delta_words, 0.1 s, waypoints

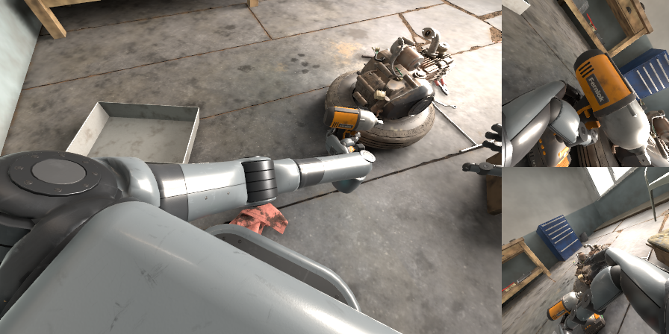R 473 347 248, -61 33 72, 74 -9 67, 96, tips 17 -13 122, 29 106 123, 6 107 125, -18 107 121. L 351 587 499, 72 11 69, 69 -25 -68, 45, tips 16 -16 124, 26 -74 125, 6 -79 125, -16 -84 121. Camera 757, 0 86 51, 100 0 0

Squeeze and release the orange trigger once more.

R right 0 ccw 1 L right 1 up 1 near 2 tipaway 0 close 45t504464489i498520495m500513497r500505499
